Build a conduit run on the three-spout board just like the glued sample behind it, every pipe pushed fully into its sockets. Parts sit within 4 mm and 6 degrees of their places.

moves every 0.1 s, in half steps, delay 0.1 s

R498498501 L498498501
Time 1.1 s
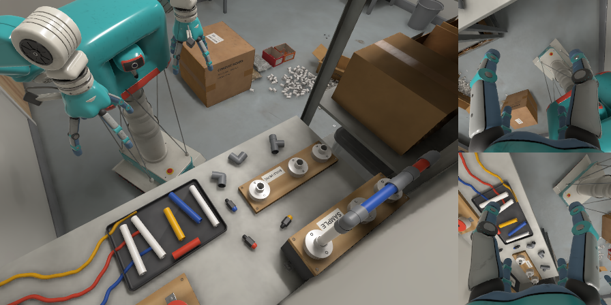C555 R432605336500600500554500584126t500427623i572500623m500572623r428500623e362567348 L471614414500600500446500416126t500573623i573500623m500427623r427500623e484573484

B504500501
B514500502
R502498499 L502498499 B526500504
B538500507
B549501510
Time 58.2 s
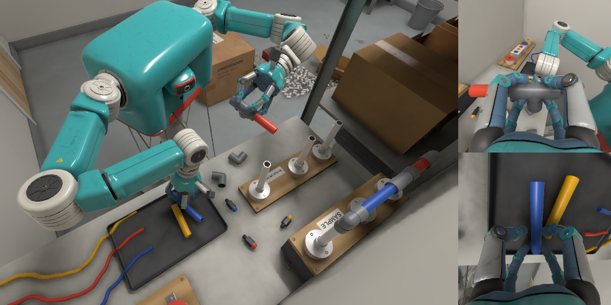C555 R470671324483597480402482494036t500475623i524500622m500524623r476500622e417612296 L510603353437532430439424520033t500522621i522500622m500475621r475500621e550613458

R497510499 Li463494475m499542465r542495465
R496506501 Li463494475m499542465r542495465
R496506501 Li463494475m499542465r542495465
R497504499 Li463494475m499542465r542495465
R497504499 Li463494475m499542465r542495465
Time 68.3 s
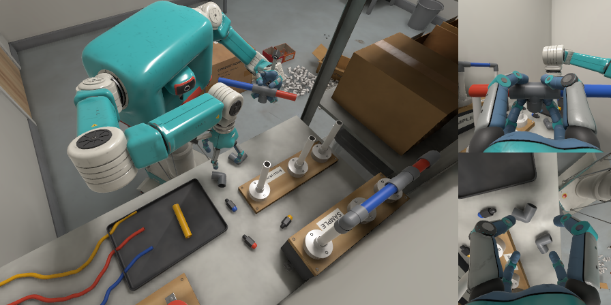C555 R498656352497600494545507589080t500453623i547500623m500547623r454500623e445593308 L528622390470459413441436550033t500522621i522500622m500476621r475500621e535679499

R499536477497546503500 Li463492474r542493466
R498526486496528501500 Li463492474r542493466
R498518494498514501500 Li463492474r542493466
R497512499 Li463492474r542493466
R498506501 Li463492474r542493466
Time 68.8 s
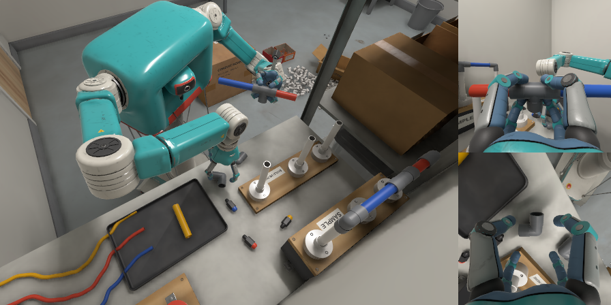C555 R498666346492599493574511566080t500453623i547500623m500547623r454500623e446597307 L528622390470459413441436550033t500522621i522500622m500476621r475500621e535679499

R498500501 Li463492474r542493466
Li463492474r542493466
Li463492474r542493466
Li463492474r542493466
Li463492474r542493466
Li463492474r542493466
Li463492474r542493466
Li463492474r542493467
R498500501t500504500i496500500m500496500r504500500 Li463492474r542493467
R500506500t500505500i495500500m500495500r505500500 Li463492474r542493467
R500516500t500505500i495500500m500495500r505500500 Li463492474r542493467
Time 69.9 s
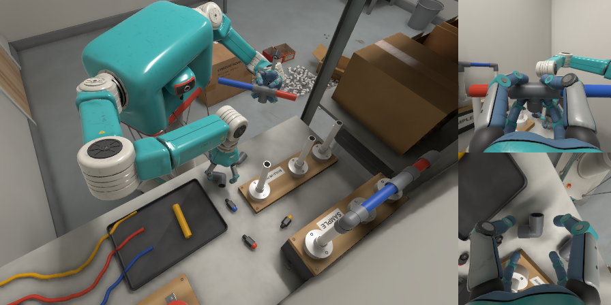C555 R498667346492599493574511566079t500454623i546500623m500546623r454500623e446598307 L528622390470459414441436550033t500522621i522500622m500476621r475500621e535679499

R500524500t500505500i495500500m500495500r505500500 Li463492474r542492467
R498530501i495500500m500495500r505500500 Li463492474r542492467
R497526499t500509499i487500498m500487498r513500498 Li463492474r542492467
R497518499t500503500i495500500m500495500r505500500 Li463492474r542492467
Rt500499500i502500500m500502500r498500500 Li463492474r542492467
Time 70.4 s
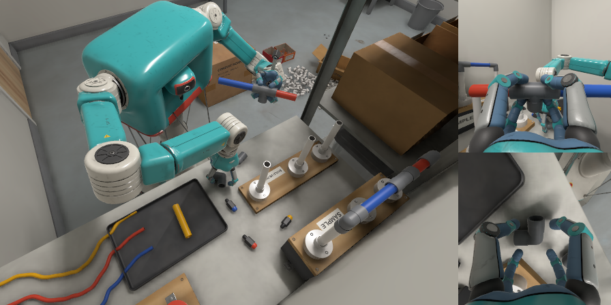C555 R498674346492599493574511566061t500462623i537500623m500537623r463500623e447602306 L528622390470459414441436550033t500522621i522500622m500476621r475500621e535679499

R498500501i505500501r494500501 Li463492474r542492467
Li463492474r542492467
Li463492474r542492467
Rt500504500i496500500m500496500r504500500 L496496501500502500500i463492474r542492467
Rt500512500i488500500m500488500r512500500 L482496510502510499500i463492474r542492467
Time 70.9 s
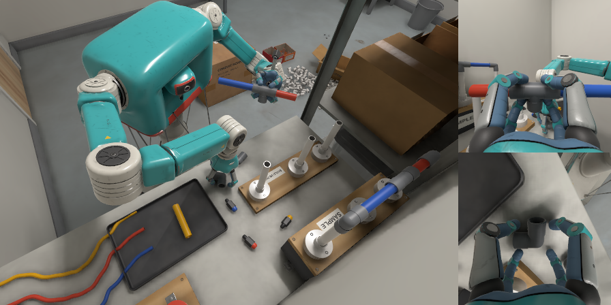C555 R498675346492599493574511566064t500462623i538500623m500538623r462500623e447602306 L528622390470459413441436550033t500522621i522500622m500476621r475500621e535679499

R498498501i488500500 L467492521505522496500i463492474r542492467
Rt500512500i488500500m500489500r512500500 L448490533511534494500i463492474r542492467
Rt500512500i488500500m500489500r512500500 L437488539513542496500i463492474r542492467
Rt500504500i496500500m500493500r504500500 L442488535513538496500i463492474r542492467
Rt500505497i490500496m500493497r510500496 L456490527509530495500i463492474r542492467
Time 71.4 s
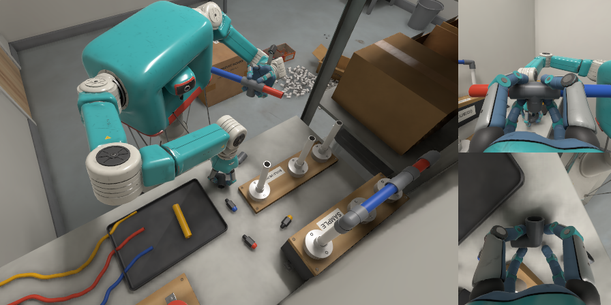C555 R498675346492599493574511566037t500475624i526500624m500525623r473500624e447602306 L518620396450466420452434558033t500522621i522500622m500476621r475500621e538676501

Rt500512493i480500490m500487493r519500490 L475494514505516496500i463492474r542492467
Rt500517491i475500486m500483489r525500486 L491496505502506499500i463492474r542492467e505492503
R499492503t500516492i476500487m500487492r523500488 Li463492474r542492467
R501482504i477500488m500489494r522500489 L498498501i463492474r542492467
R504464505501500497500i478500489m500491496 Li463492474r542492467
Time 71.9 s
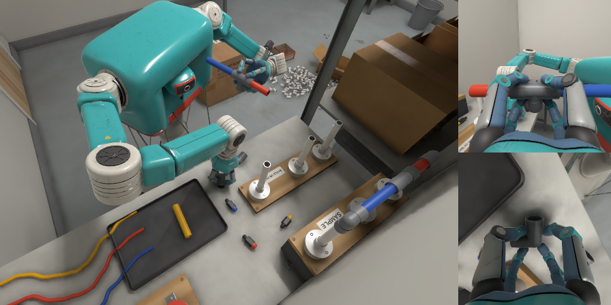C555 R498675346492599493574511566027t500475623i524500622m500516619r476500622e447602306 L512620400439471426459432561033t500522621i522500622m500476621r475500621e540673501

R508446512504502492500e491470505 Li463492474r542492467
R517430528512510484500 Li463492474r542492467
R532422542521518474500 Li463492474r542492467
R552418551535524466500 Li463492474r542492467
R569416552551530461500 Li463492474r542492467
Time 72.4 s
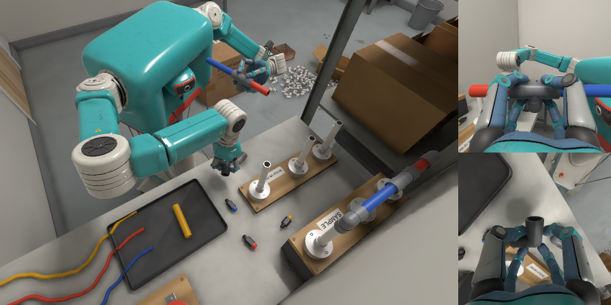C555 R502663350500600499578500563027t500475623i524500622m500516619r476500622e444596307 L512620400439471426459432561033t500522621i522500622m500476621r475500621e540673501

R584414540566532462500 Li463492474r542492467
R593412529575530466500e484534482 Lt500477487i463492474r542492467
R593412523583526470500i478499489r521499490e495546485 Li463492474r542492467
R589412529585522471500i478499489m500491496r521499490e507562487 Li463492474r542492467
R572422540578520473500i478498489r521498490e512564492 Li463492474r542492467
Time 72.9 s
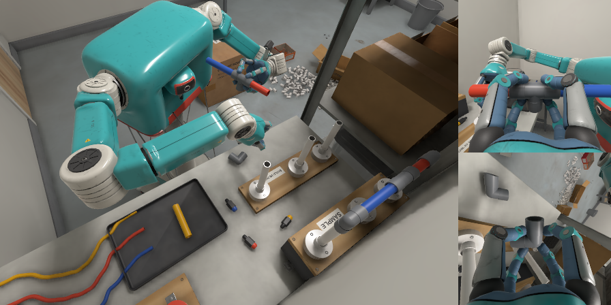C555 R526637363540576552581445518027t500475622i524500622m500516619r476500622e440602303 L512620400439471426459432561033t500522621i522500622m500476621r475500621e540673501

R554434550567518474500i478498489r521498490e516556497 Li463492474r542492467
R530450547548514480500t500516492i478498489r521498490 Li463492474r542492467
R511466541532510488500i478498488r521498489 Li463492474r542492467
R498482528517506495500i478498488r521498489 Li463492474r542492467
R490494516i478498489r521498490 Li463492474r542492467
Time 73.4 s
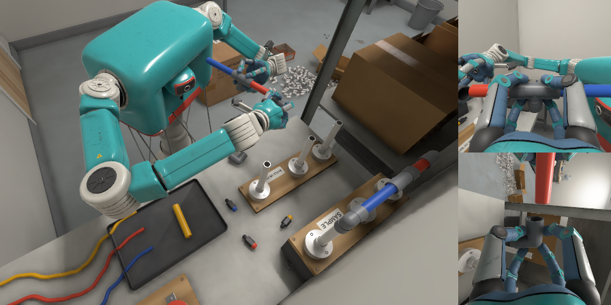C555 R539621373559533574569432475027t500475622i524500622m500516619r476500622e443613302 L512620400439471426459432561033t500522621i522500622m500476621r475500621e540673501

R490498507i478498489r521498490 Li463492474r542492467
R492498507499500498500i478498489r521498490 Li463492474r542491467
Ri478497489r521497490 Li463492474r542491467
Ri478497489m500492497r521497490 Li463492474r542491467
Ri478497489r521497490 Li463492474r542491467
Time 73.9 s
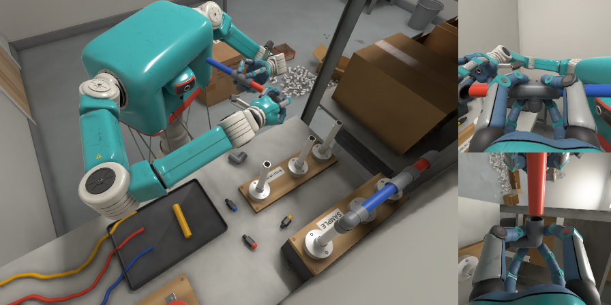C555 R538620377561528574567432470027t500475622i524500622m500516619r476500622e442613302 L512620400439471426459432561033t500522621i522500622m500476621r475500621e540673501

Ri478497489r521497490 Li463492473r542491466
Ri478497489r521497490 Li463492473r542491466
Ri478497489r522497490 Li463492473r542491467
Ri478497489r522497490 Li463492473r542491467
Ri478497489r522497490 Li463492473r542491467
Ri478497489r522497489 Li463492473r542491467
R496496501501498502500i478496489r522496489 Li463492473r542491467
R495494504499496503500i478496489r522496489 Li463492473r542491467
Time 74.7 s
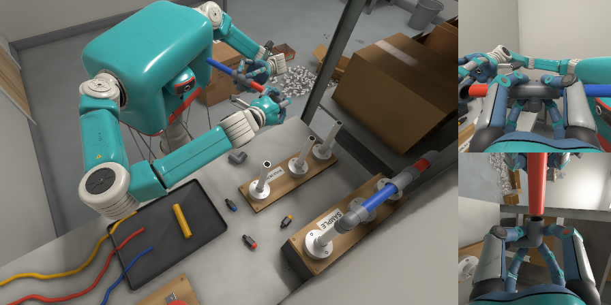C555 R538620377561528574568432471027t500475622i524500622m500516620r476500622e442613302 L512620400439471426459432561033t500522621i522500622m500476621r475500621e540673501

R494494506499494504500i478496489r522496489 Li463492473r542491467
R492494507i478496489r522496489 Li463492473r542491467
R490496507501498502500i478496489r522496489 Lt500477486i463492473r542491467
R490496507500498500500i478496489r522496489 Li463492473r542491467
R488496508t500517492i478496488r522496489 Li463492473r542491467
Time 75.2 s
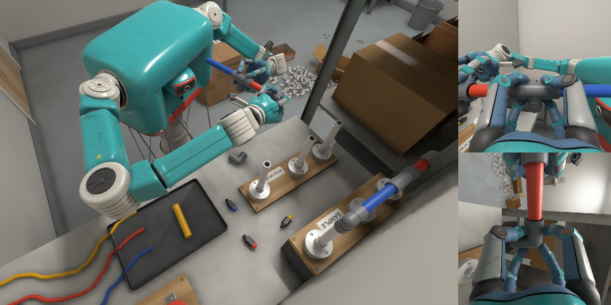C555 R536619378557530576570434473027t500475622i524500622m500516620r476500622e443613302 L512620400439471426459432561033t500522621i522500622m500476621r475500621e540673501

R488498508i478496488r522496489 Li463492473r542491467
R488498508i478496488r522496489 Li463492473r542491467
R490496509i478496489r522496489 Li462492473r542491467
R488496510i478496489r522496489 Li463492473r542491467
R488496510i478496489m500492497r522496489 Li463492473r542491467
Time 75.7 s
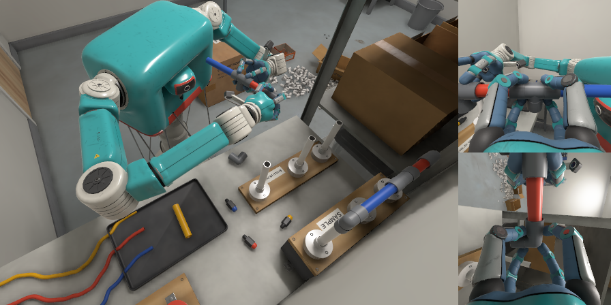C555 R534619380557530577570434473027t500476622i524500622m500516620r476500622e442613302 L512620400439471427459432561033t500522621i522500622m500476621r475500621e540673501

R490498507i478496489r522496489 Li462492473r542491467
R490498507i478496489r522496489 Li462492473r542491467
R490498507i478496489r522496489 Li462492473r542491467
R492496507i478495489r522495489 Li462492473r542491467
R495496504i478495489r522495489 Li463492473r542491467
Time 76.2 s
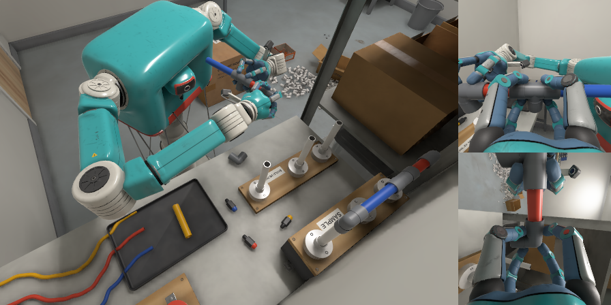C555 R532619382557530576570434473027t500476622i524500622m500516620r476500622e441611301 L511620400439471427459432561033t500522621i522500622m500476621r475500621e540673501

R498498501i478495489r522495489 Li463492473r542491467
Ri478495489m500493497r522495489 Li462492473r542491467
Ri478495489r522495489 Li462492473r542491467
R499496503i478495489r522495489 Li462492473r542491467
Ri478495489r522495489 Li462492473r542491467
Rt500513494i483498492m500495497r517498492 Li462492473r542491467
R496496501t500505498i494499498m500498499r506499498 Li462492473r542491467
Rt500499500i501500500m500501500r499500500 Li462492473r542491467
Rt500498500i502500500m500502500r498500500 Li462492473r542491467
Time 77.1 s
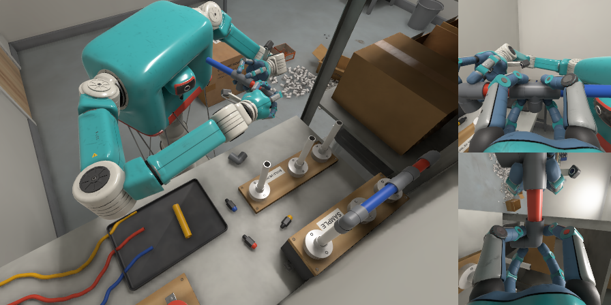C555 R532619382557530576570434473029t500475622i525500622m500517620r475500622e441611301 L512620400439471427459432561033t500522621i522500622m500476621r475500621e540673501

R496498499t500497500i503500500m500503501r498500500 Li462492473r542491467
R492496496t500496500i504500500m500504501r497500500 Li462492473r542491467
R488492489t500487500i513500500m500517502r488500500 Li462492473r542491467
R483492478499500503500t500481500i518500500m500525502r478500499 Lt500477487i462492473r541491467
R476494470493502504500t500485501m500523502r483500500 Li462492473r541491467
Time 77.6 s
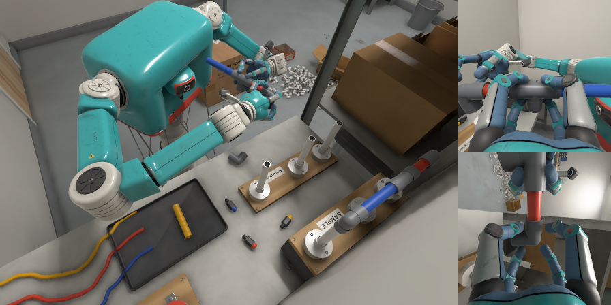C555 R530619380557530577571434473049t500465623i534500623m500527622r466500623e439612301 L512620400439471426459432561033t500522621i522500622m500476621r475500621e540673501

R465506456483502512500i510500500r491500500e457470491 Li462492473r541491467
R458522448471502522500t500498500m500507500e456454495 Li462492473r541491467
R456546441456502533500e467446502 Li462492473r541491467
R456568441444500543500e488444510 Li462492473r541491467
R460588448439498551500m500501500e522456518 Li462492473r541491467
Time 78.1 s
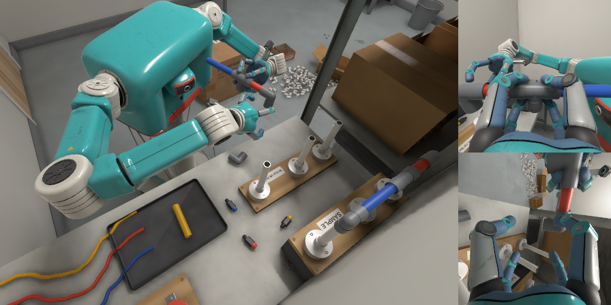C555 R521625368551554567580442485079t500454623i546500623m500546623r453500623e430603299 L512620400439471426459432561033t500522621i522500622m500476621r475500621e540673501

R467600462438496555500e557468526 Li462492473r541491467
R476608484444494554500e580478535 Li462492473r541491467
R484604501449494550500e594488544 Li462492473r541491467
R487592512458496539500 Li462492473r541491467
R490572516469498527500 Li462492472r541491467
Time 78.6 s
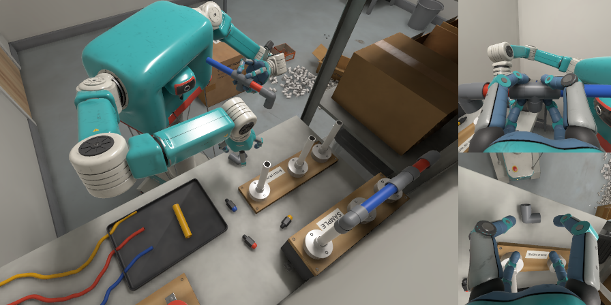C555 R513656359508597523599489511079t500454623i546500623m500546623r453500623e445596307 L512620400439471426459432561033t500522621i522500622m500476621r475500621e540673501

R493550511481500514500 Li462492472r541491467
R496530508491500505500 Li462492472r541491467
R497514505496500501500 Li462492473r541491468
R497506503 Li462492473r541491468
Li462492472r541491467
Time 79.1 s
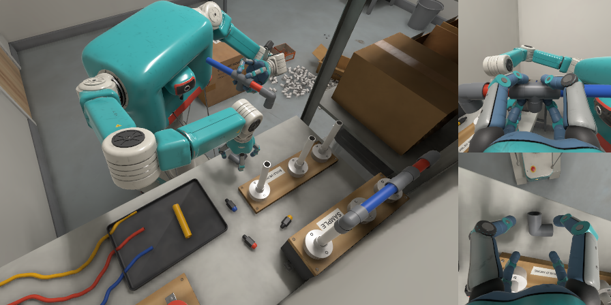C555 R511666361499599511599500512079t500454623i546500623m500546623r453500623e455598312 L512620400439471426459432561033t500522621i522500622m500476621r475500621e540673501

Li462492472r541491467
R499498503 Li462492473r541491468
R499498503 Li462492473r541491468
Li462492473r541491468
Li462492473r541491468
Li462492473r541491468
Li462492473r541491468
R498498501t500504500i496500500m500496500r504500500 Li462492473r541491468
R501506502500498500500t500505500i495500500m500495500r505500500 Li462492473r541491468
R501516504502498499500t500505500i495500500m500495500r505500500 Li462492473r541491468
R501524504502498499500t500505500i495500500m500495500r505500500 Li462492472r541491467
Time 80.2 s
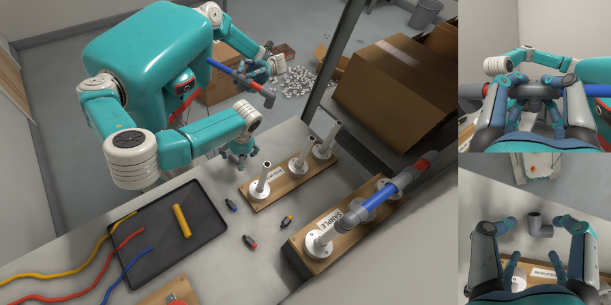C555 R511667361499599511599500512074t500456623i544500623m500544623r456500623e456598312 L512620400439471426459432561033t500522621i522500622m500476621r475500621e540673501

R499528504t500502500 Li462492472r541491467
R499526504500498500500t500508499i488500498m500488498r512500498 Li462492472r541491467
R499518504t500503500i496500500m500496500r504500500 Li462492473r541491468
R499508503t500500501i501500500m500501500r499500500 Li462492473r541491468
Rt500497501i504500501r496500501 Li462492472r541491467
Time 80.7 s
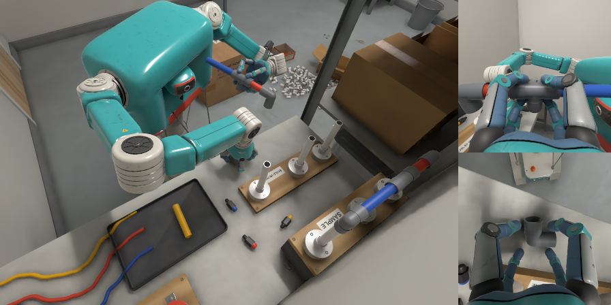C555 R512674362499599512599500514057t500464623i534500622m500534622r465500622e457602312 L512620400439471426459432561033t500522621i522500622m500476621r475500621e540673501

Rt500498500 Li462492472r541491467
Li462492472r541491467
Rt500505499i496500500m500496500r504500500 L501496502i462492472r541491467
Rt500512500i488500500m500489500r512500500 L510492499506496494500i462492472r541491467
R498498501t500512500m500489500r512500500 L522486497515492489500i462492472r541491467
Rt500511500i488500500m500488500r512500500 L532472494526486483500i462492472r541491468
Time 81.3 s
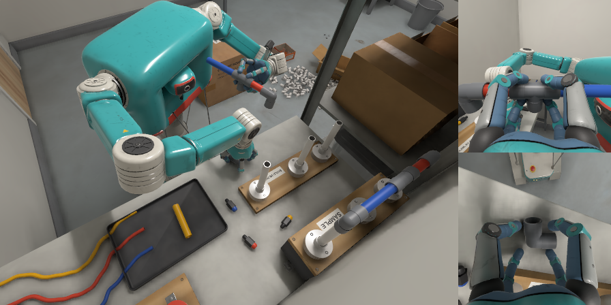C555 R512675362499599512599500514055t500466623i534500623m500535623r465500623e457603312 L513619400439473425457432559033t500522621i522500622m500476621r475500621e542671502

Rt500512500i488500500m500488500r512500500 L536456493533482479500i462492472r541491468
Rt500502500i494500500m500496500r506500500 L527438492536476476500i462492472r541491468
Rt500506497i491500496m500491496r507500496 L512426492535472478500i462492472r541491468
R498500501t500512493i482500490m500482491r514500492 L493416492527470485500i462492472r541491468
Rt500517491i476500487m500476487r518500489 L480412490518470490500i462492472r541491468
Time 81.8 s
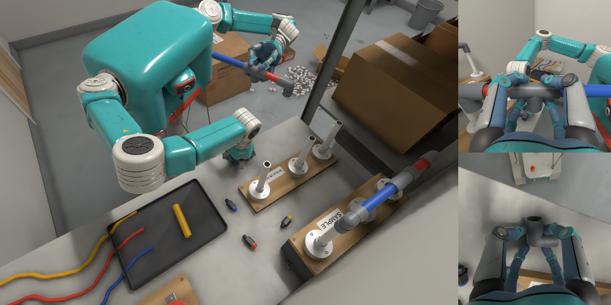C555 R512675362499599512599500514039t500474624i525500624m500527624r480500622e457603312 L520608397453508412436429529033t500522621i522500622m500476621r475500621e556632510

R498492501i477500488m500478489r514500492 L477418486505472496500i462492472r541491468
R498482501r512500494 L483426480494474500500i462492472r541491468
R500466500501498497500t500515493 L500444475484480503500i462492472r541491468
R498450501505494494500r511500495e484474497 L516460470477486505500i462492472r541491468e513524469
R496432508512484490500 L529476466471488507500i462492472r541491468e528578456
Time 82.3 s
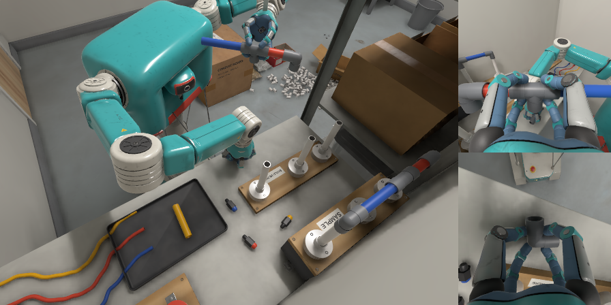C555 R512672362499599512599499514034t500477622i525500623m500524622r484500619e457601312 L518589392475511404429431511033t500522621i522500622m500476621r475500621e553598511

R493420513518474484500 L536488468468490506500i462492472r541491468
R488408521527458473500 L534494475474494504500i462492472r541491468
R481404527535446464500 L524498484482496502500i462492472r541491468
R476400529536438455500 L512498492490498501500i462492472r541491468
R473402527532434448500 Li462492472r541491468
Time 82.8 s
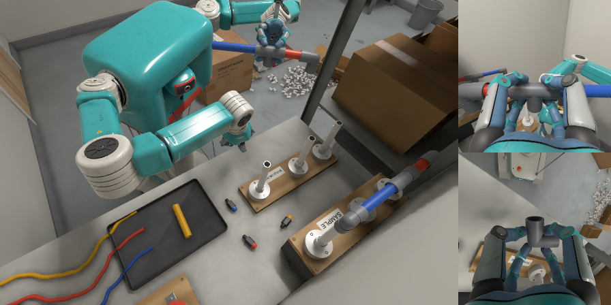C555 R510653366510595529591479536034t500477622i525500623m500524622r484500620e445597306 L526586385482489402431431521033t500522621i522500622m500476621r475500621e558618500

R467404523526434443500e440514475 Li462492472r541491468
R462402518519432441500i476499488m501479490r510499495e440512477 Li462492472r541491468
R455402510510432438500m501479490e448512483 Li462492472r541491468
R450406501503434438500m502479490e452512486 Li462492472r541491468
R444412495497432438500m502479490r510499495e460506492 Li462492472r541491468
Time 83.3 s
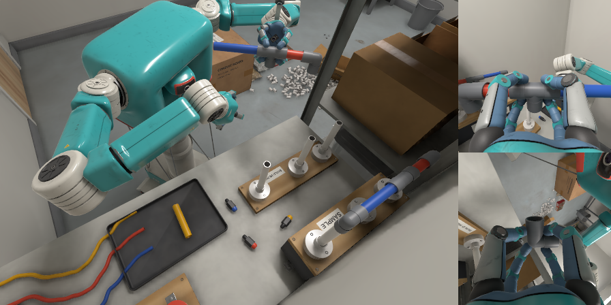C555 R501624373526574563526432569034t500477622i525500623m500524622r484500620e428601300 L527586384483486403431431522033t500522621i522500622m500476621r475500621e558619500

R441418492491432438500m502479490r510499495 Li462492472r541491468
R443426491489432438500i476499487m502479490r510499495 Li462492472r541491468
R443432491487432439500i476499487m502479490 Li462492472r541491468
R448440494489432438500i476499487m502479490 Li462492472r541491468
R454450500493434437500i476499488m502479490r509499496e499516496 Li462492472r541491468
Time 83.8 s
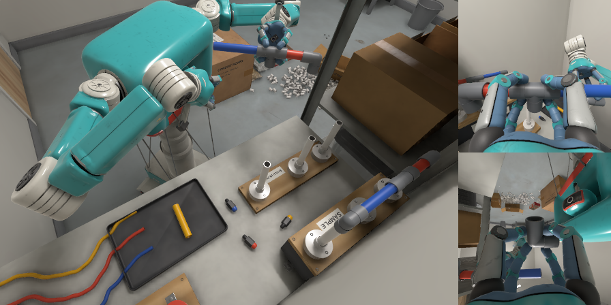C555 R487605371523565572452443567034t500477622i525500623m500524622r484500620e420603298 L527586384483486403431431522033t500522621i522500622m500476621r475500621e558620500

R459458511498436434500i476499488m502479490r509499496 Li462492472r541491468
R467462521503440430500i476499488m502479490r509499496 Li462492472r541491468
R477470533511448427500i476499487m503479490r509499495 Li462492472r541491468
R485476540518452425500i476499487m503479490r509499495 Li462492472r541491468
R492480549523458421500i476499487m503479490r509499496 Li462492472r541491468
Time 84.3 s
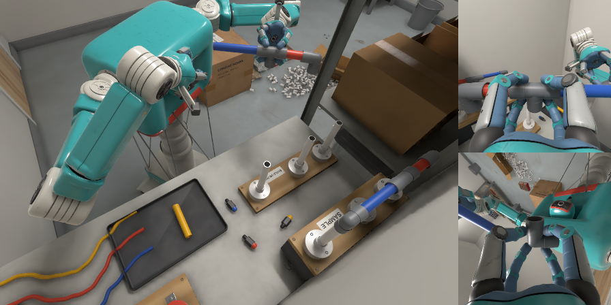C555 R476592374517553583402500520034t500477622i525500622m500524622r484500620e423611297 L527586384483486403431431522033t500522621i522500622m500476621r475500621e558620500

R499484555527466420500i476499487m503479490r509499496e566594515 Li462492472r541491468
R502486554526474429500i476499487m503479490r509499496 Li462492472r541491468
R506488546525482440500i476499487m503479490r509499496 Li462492472r541491468
R511492534519490454500i476499487m503479490r509499496 Li462492472r541491468
R514496523512494471500i476499487m503479490r509499496 Li462492472r541491468
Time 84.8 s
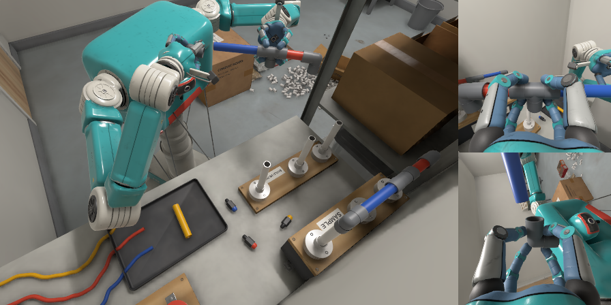C555 R476587388517521596421561500034t500477622i525500622m500524622r484500620e439632301 L527586384483486403431431522033t500522621i522500622m500476621r475500621e558619500

R512496511506496486500i476499487m503479490r509499496 Li462492472r541491468
R511498503i476499487m503479490r509499496 Li462492472r541491468
R508498499i476499487m504479490r509499496 Li462492472r541491468
R504498501i476499487m504479490r509499496 Li462492472r541491468
Ri476499487m504479490r509498496 Li462492472r541491468
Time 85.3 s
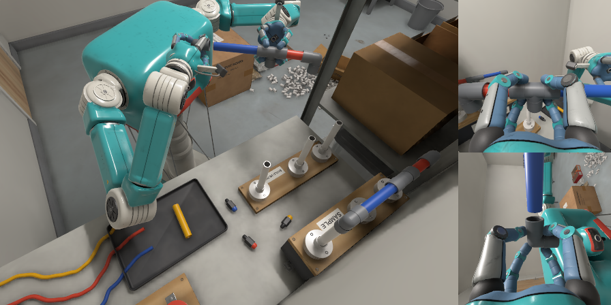C555 R479587390516513598430571502034t500477622i525500622m500524622r484500620e444638304 L527586384483486403431431522033t500522621i522500622m500476621r475500621e558620500

Ri476499487m504479490r509498496 Li462492472r541491468
Ri476499487m504479490r508498496 Li462492472r541491468
Ri476498487m504479490r508498497 Li462492472r541491468
Ri476498487m504479490r508498497 Li462492472r541491468
Ri476498487m504479490r508498497 Li462492472r541491468
Ri476498487m504479490r508498496 Li462492472r541491468
Ri476498487m504479490r508498496 Li462492472r541491468
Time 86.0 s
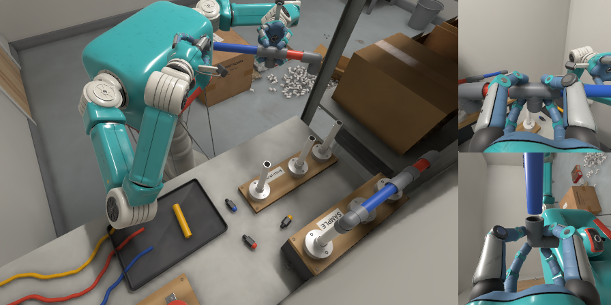C555 R480587390516513598430571502034t500477622i525500622m500524622r484500620e444638304 L527586384483486403431431522033t500522621i522500622m500476621r475500621e558620500

Ri476498487m504479490r508498496 Li462492472r541491468
R500496500500502500500i476498487m504479490r508498496 Li462492472r541491468
R504496499498504501500i476498487m504479490r508498496 Li462492472r541491468
R504496501496506499500i476498487m504479490r508498497 Li462492472r541491468
R506498500496506499500i476498487m504479490r508498497 Li462492471r541491468
R506498500496504501500i476498487m504479490r508498497 Li462492471r541491468
R510498499i476498487m504480490r508498496 Li462492471r541491468
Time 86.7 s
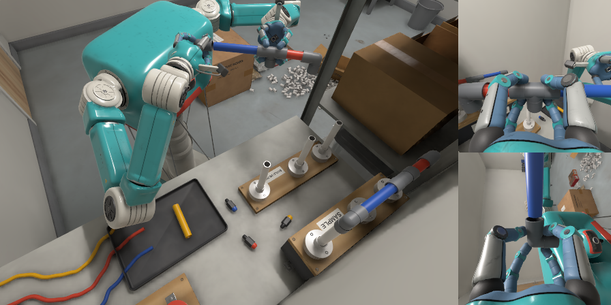C555 R481587390519515597430571503034t500477622i525500622m500524622r484500620e444636303 L527586384483486403431431522033t500522621i522500622m500476621r475500621e558620500

R510496499i476498487m504480490r508498496 Li462492472r541491468
R508496499i476498487m504480490r508498496 Li462492472r541491468
R508498499i476498487m504480490r507498496 Li462492472r541491468
R510498499i476498487m505480490r507498496e500498500 Li462492472r541491468
R510498499t501516492i476498487m505480490r507498497 Li462492472r541491468
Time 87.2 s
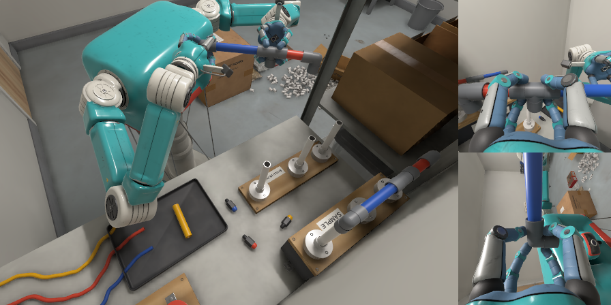C555 R484587389520517597429571503034t500477622i525500622m500524622r484500620e445635304 L527586384483486403431431522033t500522621i522500622m500476621r475500621e558620500

R508496499i476498487m505480490r507498497 Li462492472r541491468
R508498499i476498487m505480490r507498497 Li462492472r541491468
R510498499i476498487m505480490r507498497 Li462492472r541491468
R510496499i476498487m505480490r507498497 Li462492472r541491468
R506496500i476498487m505480490r507498497 Li462492472r541491468
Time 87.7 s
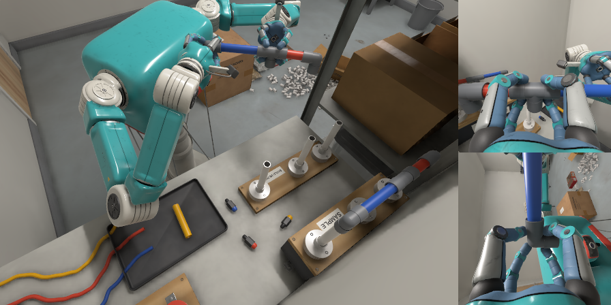C555 R487587389520517597429571503034t500477622i525500622m500524622r484500620e446635304 L527586384483486403431431522033t500522621i522500622m500476621r475500621e558620500

Ri476498487m505479490r507498497 Li462492472r541491468
Rt501515493i476498487m505479490r507498497 Li462492472r541491468
R497498499t501515493i476498487m505479490r507498497 Li462492472r541491468
Rt501515493i476498487m505479490r507498497 Li462492472r541491468
R498496501i476498487m505479490r507498497 Li462492472r541491468
Ri476498487m505479490r506498497 Li462492472r541491468
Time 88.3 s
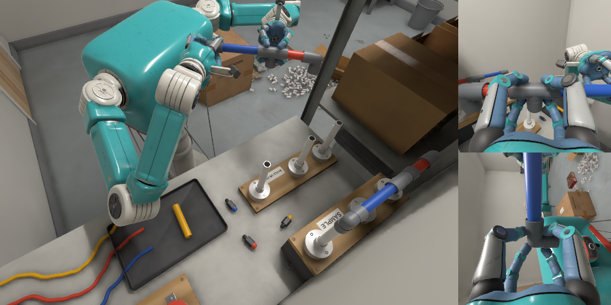C555 R488587389520517597430571502034t500477622i524500622m500524622r484500620e446635305 L527586384483486403431431522033t500522621i522500622m500475621r475500621e558620500

Rt501516492i476498487m505479490r506498497 Li462492472r541491468
Rt500512494i481498491m503484493r505498498 Li462492472r541491468
Rt500504499i493499498m501494499r502499500 Li462492472r541491468
R497498499t500499500i501500500m500501500r499500500 Li462492472r541491468
Rt500498500i502500500m500502500r498500500 Li462492472r541491468
R499498498t500497500i502500500m500503500r497500500 Li462492472r541491468
R498496492t500496500i503500500m500503500r496500500 Li462492472r541491468
R495494483t500487500i513500500m500513500r483500502 Li462492472r541491468
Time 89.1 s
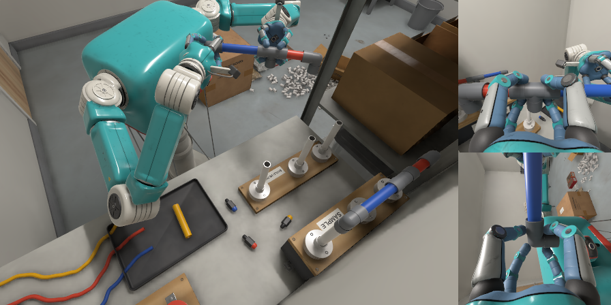C555 R488587388520517597430571503041t500474622i527500623m500528623r482500621e446635304 L527586384483486403431431522033t500522621i522500622m500476621r475500621e558620500

R490492469t500481501i522500500m500522500r475500503e493512498 Li462492472r541491468
R490490461i516500500m500516500r477500502e499518503 Li462492472r541491469
R492492473i509500500e501514504 Li462492472r541491469e502516493
Rm500502500 Li462492472r541491469e501530489
Rr497500500 Li462492472r541491469e500542481
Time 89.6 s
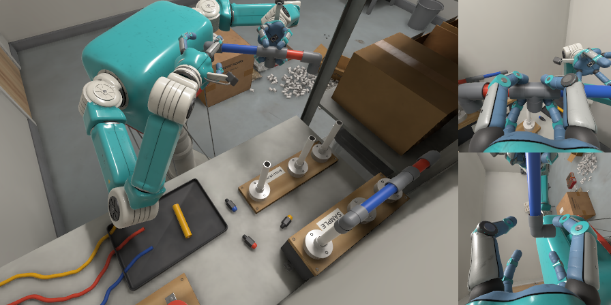C555 R486585381520516597430571503079t500454623i546500623m500546623r457500623e445637304 L527586384482486403431431523033t500522621i522500622m500476621r475500621e558621499

R498498501r498500500 L501498504i462492472r541491469e499540484
R497496490 L511506509504498499500i462492472r541491469e499520504
R495492485 L521510519506498498500i462492472r541491469e498488534
R493494490 L530518528510498499500i462492472r541491469e496464560
L538526534514500498500i462492472r541491469e491450572
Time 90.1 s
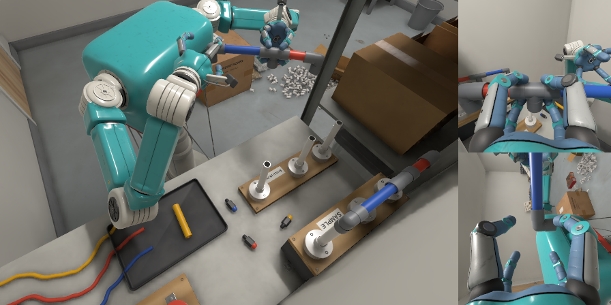C555 R486585379520516597429571503080t500454623i546500623m500547623r454500623e445637304 L529588386483488402431431520033t500522621i522500622m500476621r475500621e558626500

L542534539514502498500i462492472r541491469e486454574
L537538539510506497500i462492472r541491469e486490563
L517542528499512498500i462492472r541491469e493548530
L498548513489516499500i462492472r541491469
L483550493483514499500i462492472r541491469
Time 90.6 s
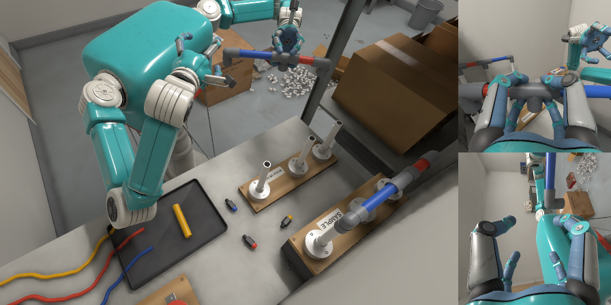C555 R485585379520517597430571503080t500454623i546500623m500547623r454500623e444637304 L538598395479496402430431518033t500522621i522500622m500476621r475500621e556623515

L480544477480508498500i462492472r541491469
L483528467483500499500i462492472r541491469e499542469
L491516465489494499500i462492472r541491469e509480481
L493512464494492500500i462492472r541491469
L494510466496490501500i462492472r541491469
